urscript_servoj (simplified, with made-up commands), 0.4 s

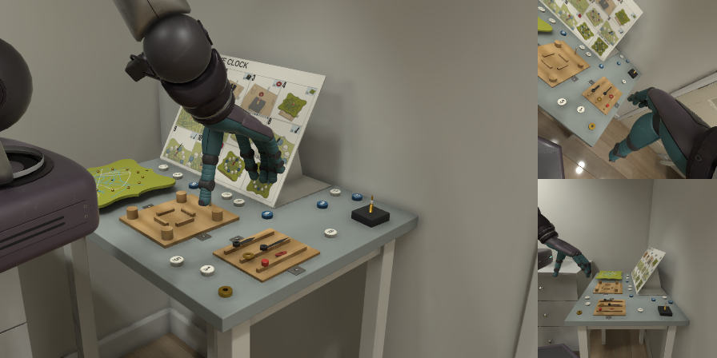R joints 24 10 -27 142 -95 -32 54, 320 -158 197, 0 0 -100, 100 0 0, 96, tips 15 -12 123, 21 106 124, 4 106 125, -13 107 122, -28 104 102. Torso joints 748. Base. Camera -263 -646 507, 75 55 -37, 59 -81 2
servoj([0.4192, 0.1740, -0.4737, 2.4707, -1.6558, -0.5584, 0.9358])
rq_move(0)
set_thumb([0.015, -0.012, 0.123])
set_index([0.021, 0.106, 0.124])
set_middle([0.004, 0.106, 0.125])
set_ring([-0.013, 0.107, 0.122])
set_little([-0.028, 0.104, 0.102])
set_torso([0.748])
set_base([0.000, 0.000, 0.0000])

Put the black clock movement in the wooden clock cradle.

servoj([0.4077, 0.1400, -0.4832, 2.4663, -1.7206, -0.5503, 1.0038])
set_torso([0.712])
set_base([0.000, 0.000, -0.0002])
